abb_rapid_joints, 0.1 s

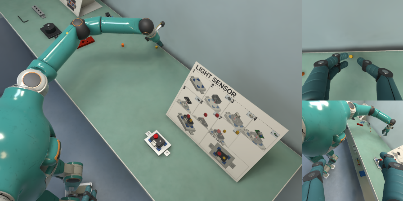R joints 46 69 32 121 143 -97 36, 299 -229 258, -15 85 -51, 85 37 37, 126, tips 0 -75 146, 12 74 147, -12 74 147. L joints 95 89 -70 70 -115 76 -48, 606 641 89, 27 52 -81, 58 -76 -29, 21, tips 0 20 145, 12 -18 146, -12 -18 147. Torso joints 395. Base. Camera 516 -367 956, 3 57 -82, 100 -5 0
T_ROB_R: MoveAbsJ [45.5,69.5,32.3,120.8,143.5,-97.1,35.9], vmax, fine, tool0;
T_ROB_R: g_MoveTo 126.1;
T_ROB_R: Set_thumb [0.0,-74.9,145.6];
T_ROB_R: Set_index [11.5,73.6,146.7];
T_ROB_R: Set_middle [-11.5,73.6,146.7];
T_ROB_L: MoveAbsJ [95.3,88.9,-69.5,70.4,-114.8,76.0,-48.2], vmax, fine, tool0;
T_ROB_L: g_MoveTo 20.9;
T_ROB_L: Set_thumb [0.0,19.6,145.1];
T_ROB_L: Set_index [11.5,-18.5,146.3];
T_ROB_L: Set_middle [-11.5,-18.3,146.7];
Set_torso [395.2];
Set_base [0.0,0.0,0.0];

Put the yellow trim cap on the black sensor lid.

T_ROB_L: MoveAbsJ [92.3,86.6,-70.7,66.2,-119.1,72.6,-41.9], vmax, fine, tool0;
T_ROB_L: Set_thumb [0.0,19.8,145.1];
T_ROB_L: Set_index [11.5,-18.8,146.4];
T_ROB_L: Set_middle [-11.5,-18.0,146.6];
Set_base [-0.1,0.0,0.0];
